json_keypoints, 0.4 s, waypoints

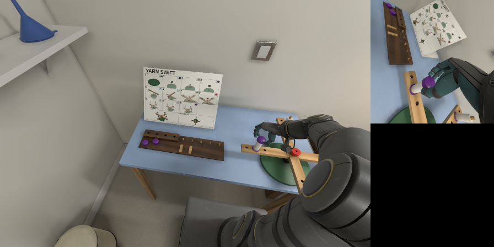R 413 -80 170, 2 -1 -100, 79 61 1, 34, tips 13 16 105, 18 63 105, 3 63 105. Base. Camera 15 171 682, 64 11 -76, 17 -99 0
{"arm": {"points": [410.8, -79.2, 290.3, 391.7, -96.5, 170.0, 434.7, -63.3, 170.7], "thumb": [12.6, 15.9, 104.5], "index": [17.9, 62.6, 105.4], "middle": [3.2, 63.1, 105.5]}, "base": [0.0, 0.0, 0.000]}

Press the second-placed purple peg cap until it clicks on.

{"arm": {"points": [411.3, -78.7, 298.4, 391.4, -96.7, 178.0, 436.2, -62.0, 178.8], "thumb": [12.7, 15.1, 104.5], "index": [17.8, 64.4, 105.4], "middle": [3.3, 63.8, 105.4]}, "base": [0.2, 0.0, 0.000]}
